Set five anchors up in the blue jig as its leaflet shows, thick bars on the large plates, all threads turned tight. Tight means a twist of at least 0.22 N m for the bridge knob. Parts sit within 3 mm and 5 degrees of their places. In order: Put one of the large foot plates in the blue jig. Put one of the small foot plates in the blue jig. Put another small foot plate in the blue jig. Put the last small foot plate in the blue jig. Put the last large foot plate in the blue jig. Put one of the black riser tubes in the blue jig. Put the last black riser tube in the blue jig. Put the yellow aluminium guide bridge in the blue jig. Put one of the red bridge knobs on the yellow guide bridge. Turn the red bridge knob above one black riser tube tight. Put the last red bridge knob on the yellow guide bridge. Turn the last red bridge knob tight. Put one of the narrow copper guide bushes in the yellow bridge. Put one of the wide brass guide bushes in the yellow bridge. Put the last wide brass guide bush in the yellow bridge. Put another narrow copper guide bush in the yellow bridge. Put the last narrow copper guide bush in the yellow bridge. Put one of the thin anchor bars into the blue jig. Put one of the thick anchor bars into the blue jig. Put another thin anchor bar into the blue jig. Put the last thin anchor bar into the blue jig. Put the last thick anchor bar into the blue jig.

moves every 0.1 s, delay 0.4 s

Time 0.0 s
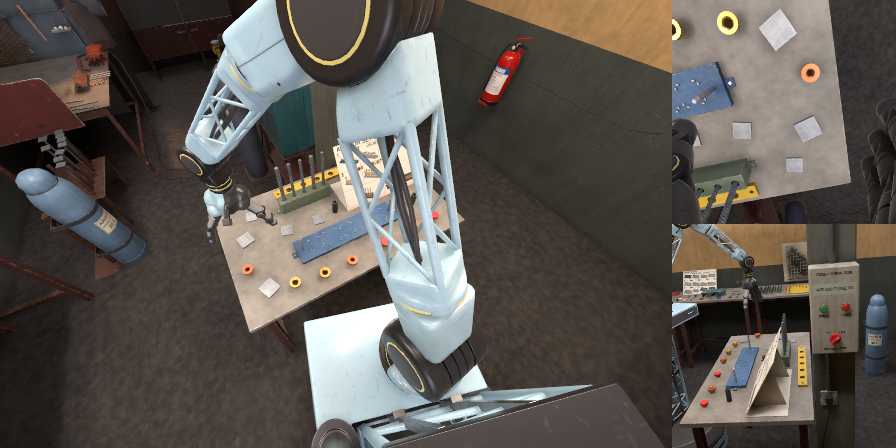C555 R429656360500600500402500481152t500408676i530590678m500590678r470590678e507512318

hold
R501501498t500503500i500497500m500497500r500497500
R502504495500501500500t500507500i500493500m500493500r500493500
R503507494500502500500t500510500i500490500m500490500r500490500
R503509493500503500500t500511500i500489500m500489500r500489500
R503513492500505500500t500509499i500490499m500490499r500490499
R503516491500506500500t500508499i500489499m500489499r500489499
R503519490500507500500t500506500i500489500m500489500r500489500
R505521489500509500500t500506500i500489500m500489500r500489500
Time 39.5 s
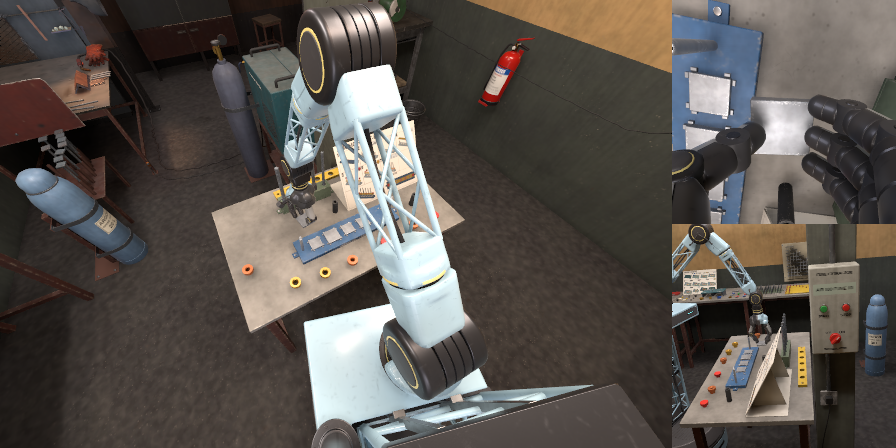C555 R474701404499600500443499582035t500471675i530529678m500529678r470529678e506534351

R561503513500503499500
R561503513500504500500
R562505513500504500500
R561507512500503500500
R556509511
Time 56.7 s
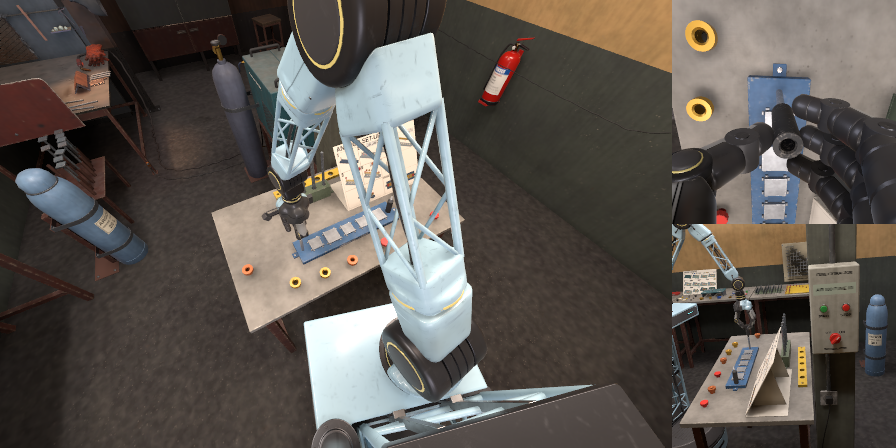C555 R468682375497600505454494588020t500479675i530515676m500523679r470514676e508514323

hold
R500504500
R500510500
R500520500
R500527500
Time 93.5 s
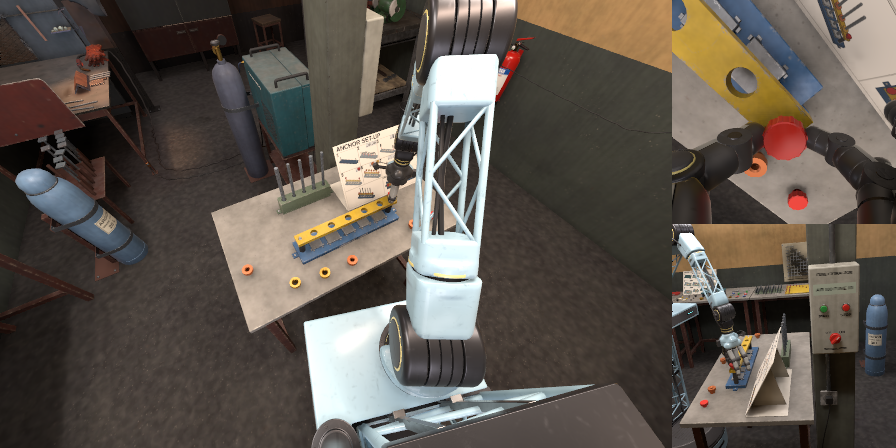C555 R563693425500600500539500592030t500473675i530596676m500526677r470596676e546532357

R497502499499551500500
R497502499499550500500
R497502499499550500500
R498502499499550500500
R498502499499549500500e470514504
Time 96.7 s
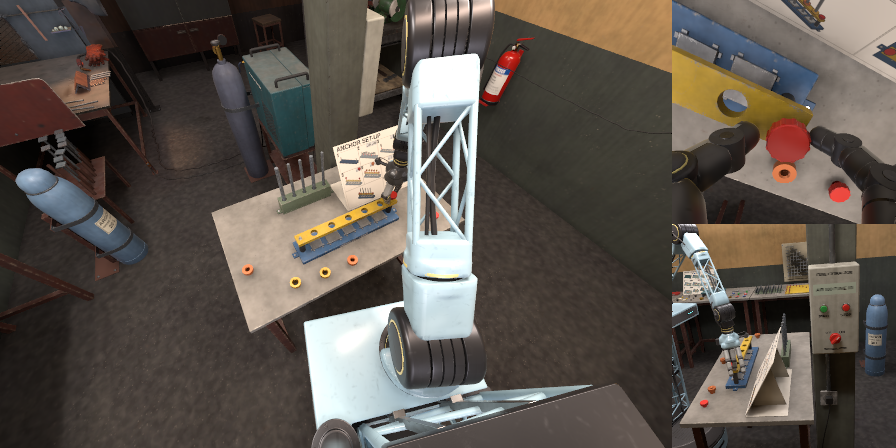C555 R562694425500600500555500583044t500466675i530614665m500533678r470614666e541533358

R502499500500445500500i500505496
R500499501500447500500r500501499
R500500501500448501500
R501500500500448501500i500501499
R501500500501448501500
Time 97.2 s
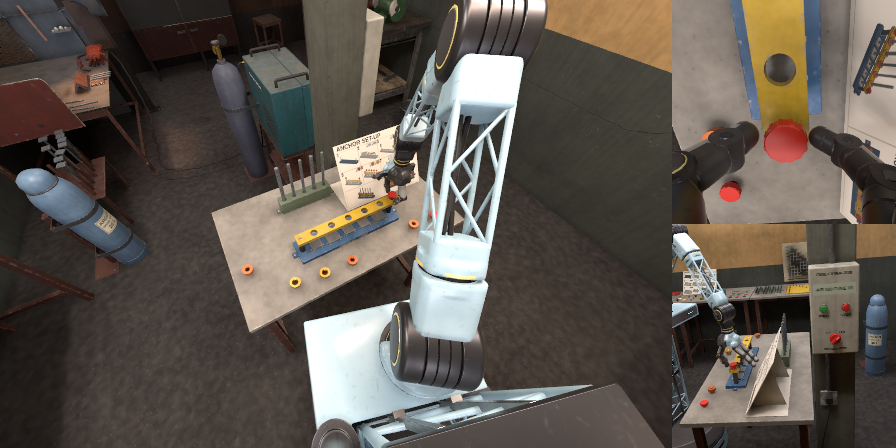C555 R562693425500600500457500590045t500465675i530620661m500533678r470623658e556532356

R500499500501448500500
R500500501501448500500
R500500501500449500500
R501500501500450500500
R500500500500450501500
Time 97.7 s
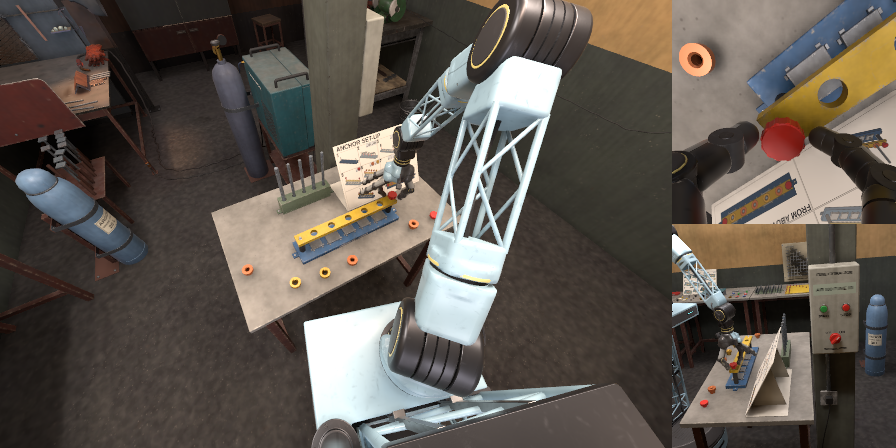C555 R562693425500600500401500512045t500465675i530625657m500533678r470625657e571534355

R500499500500450501500
R500500500501458500500
R500500501501478500500
R499500500500494500500
hold
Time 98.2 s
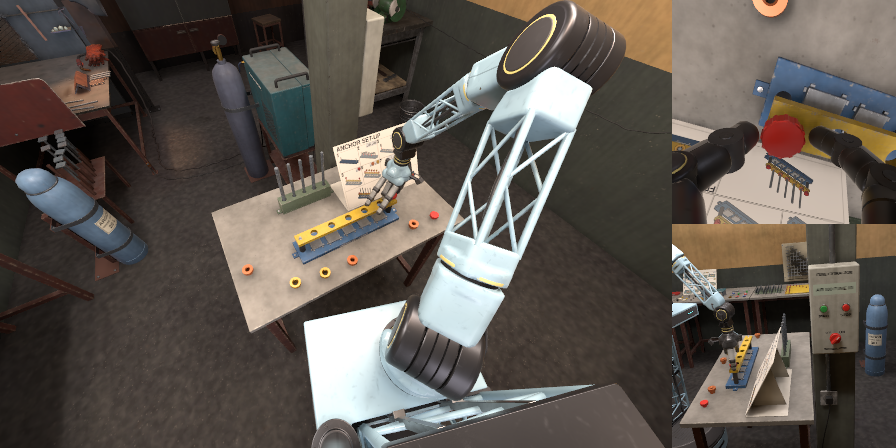C555 R562693425500600499434500425045t500465675i530625657m500533678r470624657e585538353

hold
Rt500502501m500497500
R500501500t500505501m500494500
Rt500509500m500491500
R500501500500504500500t500511500m500490500
R500500500500521500500t500506498i500498502m500490497r500498502
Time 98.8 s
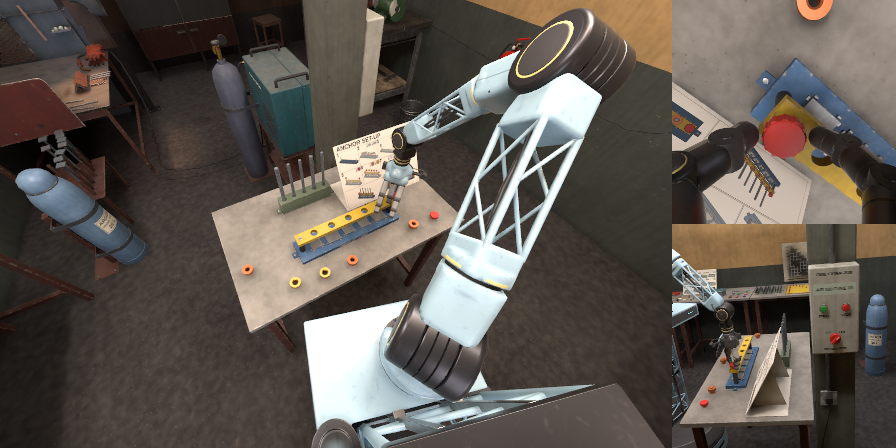C555 R562693425500600500459500409045t500465675i530625657m500533678r470624657e591540352

R500500499500540500500t500514495i500495504m500476491r500496504
R500501499500549500500t500524490i500493506m500462482r500493506
R500500499499550500500t500526489i500493506m500461481r500492506
R500500499499551500500t500528489i500492506m500460481r500492506
R499500499499552500500i500492506r500492506
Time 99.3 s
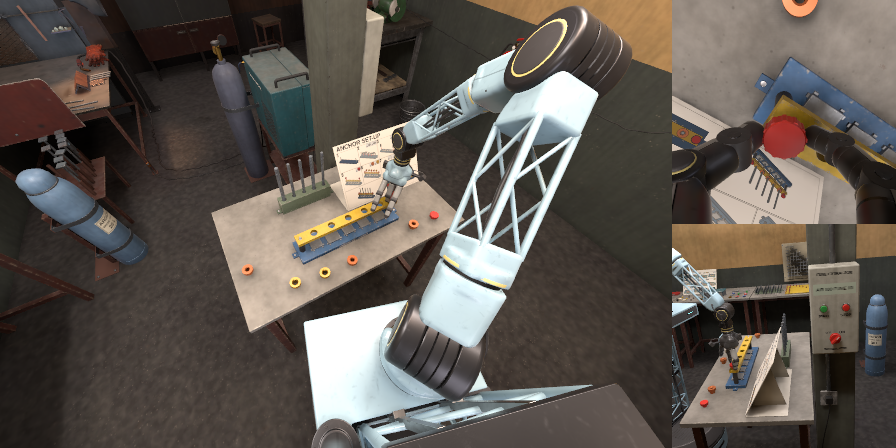C555 R562694425500600500440500420033t500471676i530624658m500527678r470624657e589539353

R499500498500552500500i500492506r500492505
R499500498500552500500i500492505r500492505
R499500498499552500500t500527489i500493504r500492505
R498500498499552500500i500497502r500492505
R498501497499553500500i500495503r500492505
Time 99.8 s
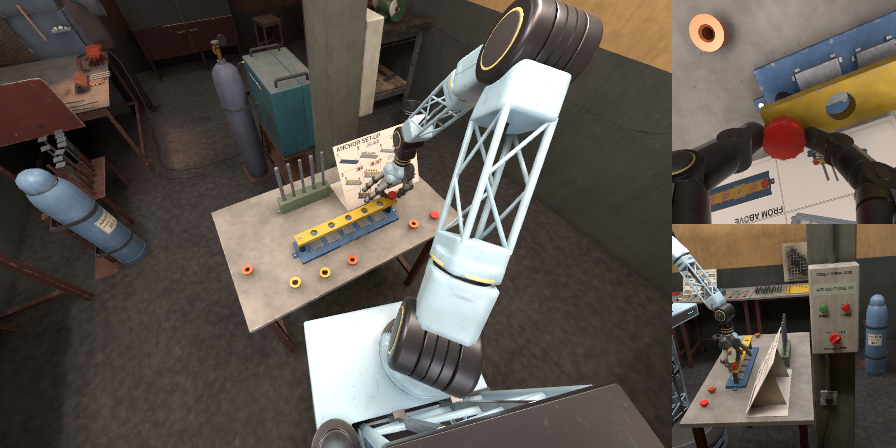C555 R563694425500600500400500504030t500472675i530613667m500526677r470613666e575535354

R498501497499554500500i500495503r500491504
R497501497499555499500i500497501r500493504
R497501497499555499500i500499501r500495502
R496501498499554500500i500498501
R496501498499553500500
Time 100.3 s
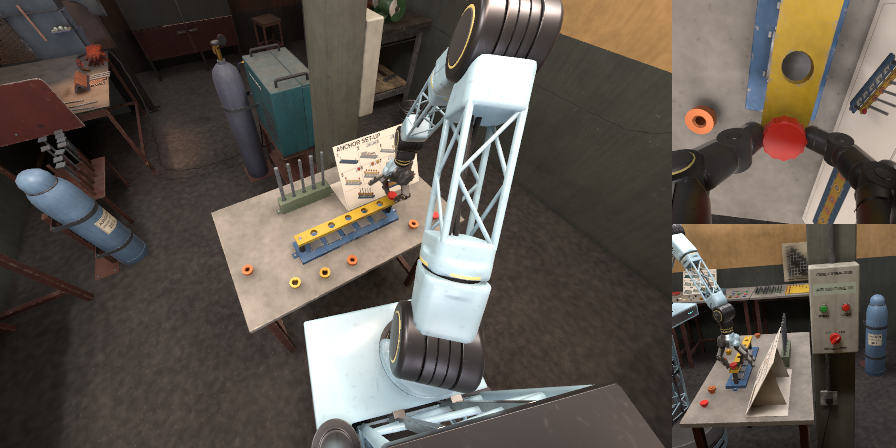C555 R563694425499600501450499586030t500472675i530605672m500526678r470601673e561533356

R496501498499553500500i500501499
R496501498499553500500i500500499
R496502498499552500500i500499500
R496502499499552500500
R496502499499552500500i500495502
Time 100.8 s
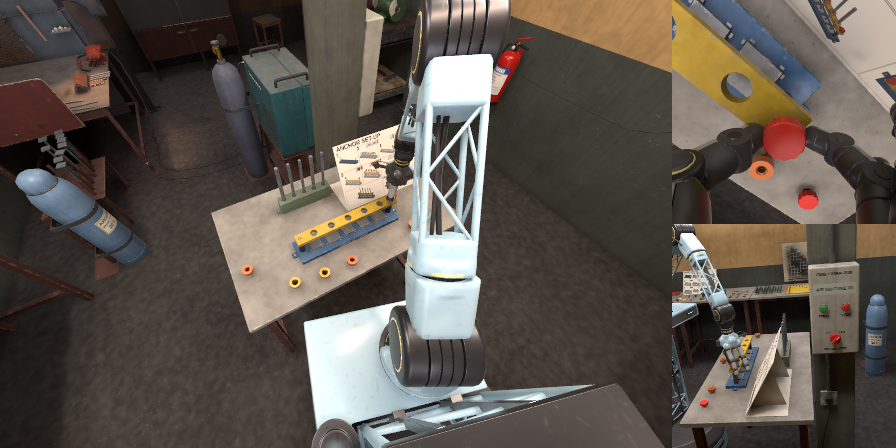C555 R562694425500600501548499588030t500472675i530600675m500526678r470595676e545533357

R497502499499551500500
R497502499499550501500
R497502499499550501500
R497502499499550500500
R497502499499550500500
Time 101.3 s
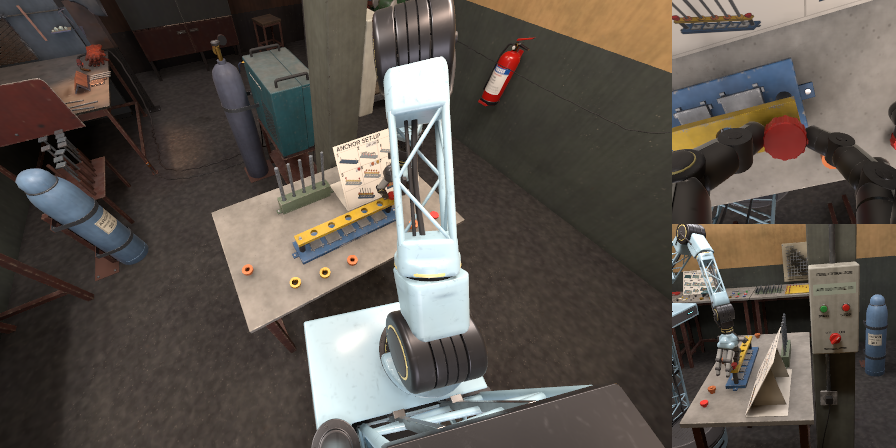C555 R562694425501600501600499507030t500473675i530598675m500527678r470595676e530535359

R497502499500549500500
R498502499500540500500
R497502499500521500500
hold
hold
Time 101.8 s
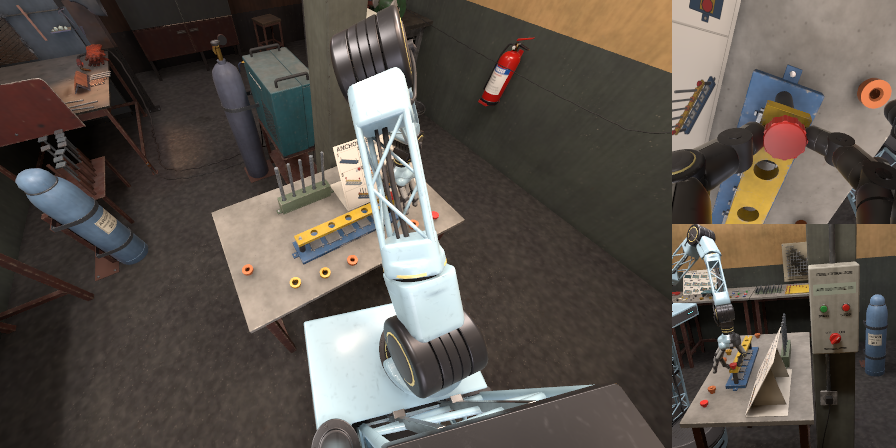C555 R563693426500600500564500423030t500473675i530596676m500526678r470595676e516541361

Rt500522492m500464485
R498501498t500509497m500484495
Rt500499500m500499500
R498501499500496501500m500501500
R497501499500479501500
R498501499500461500500t500500499m500500499
R500501499500452500500t500498500m500501500e521491498
